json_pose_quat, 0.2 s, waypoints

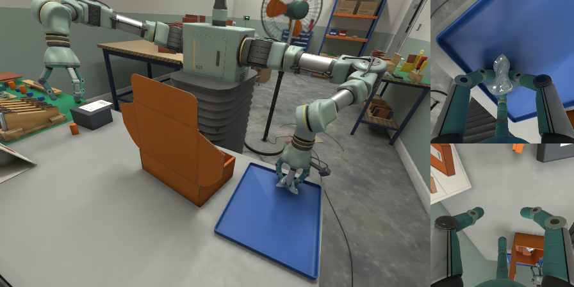R 567 -258 199, 18 18 -97, -81 59 -4, 73, tips 0 -45 147, 38 22 147, -38 22 147. L 350 475 18, 0 0 -100, 100 6 0, 27, tips 0 20 146, 19 -11 146, -19 -11 146. Base. Camera 917 475 476, -75 -37 -55, -49 87 8
{"right": {"position": [0.567, -0.258, 0.199], "rotation": [0.122, -0.451, 0.883, 0.039], "gripper": 0.073, "thumb": [0.000, -0.045, 0.147], "index": [0.038, 0.022, 0.147], "middle": [-0.038, 0.022, 0.147]}, "left": {"position": [0.350, 0.475, 0.018], "rotation": [0.002, -0.685, -0.729, 0.002], "gripper": 0.027, "thumb": [0.000, 0.020, 0.146], "index": [0.019, -0.011, 0.146], "middle": [-0.019, -0.011, 0.146]}, "base": [0.000, 0.000, 0.000]}

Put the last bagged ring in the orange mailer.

{"right": {"gripper": 0.074, "index": [0.039, 0.023, 0.147], "middle": [-0.038, 0.023, 0.147]}, "left": {"position": [0.349, 0.475, 0.019], "gripper": 0.026, "thumb": [0.000, 0.020, 0.147], "index": [0.018, -0.010, 0.146], "middle": [-0.018, -0.010, 0.146]}, "base": [0.000, 0.000, 0.001]}
